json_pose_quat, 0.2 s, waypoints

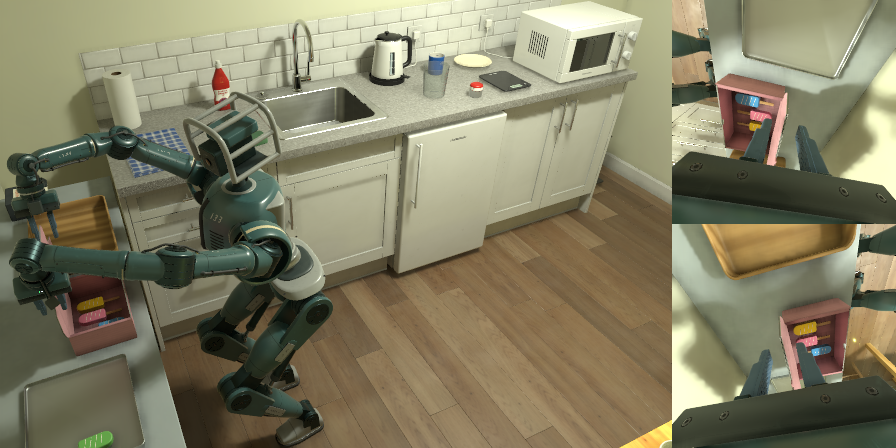R 568 -109 1038, 1 26 -97, -100 2 0, 34. L 574 207 1037, 1 -28 -96, 100 -1 1, 34. Base. Camera 390 1397 2000, -35 -73 -59, -90 44 0
{"right": {"position": [0.568, -0.109, 1.038], "rotation": [0.094, -0.694, 0.708, 0.091], "gripper": 0.034}, "left": {"position": [0.574, 0.207, 1.037], "rotation": [0.102, 0.705, 0.695, -0.095], "gripper": 0.034}, "base": [0.000, 0.000, 0.000]}

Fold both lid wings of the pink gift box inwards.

{"right": {"position": [0.569, -0.103, 1.018], "rotation": [0.094, -0.694, 0.708, 0.092], "gripper": 0.000}, "left": {"position": [0.573, 0.202, 1.017], "rotation": [0.101, 0.705, 0.695, -0.096], "gripper": 0.000}}
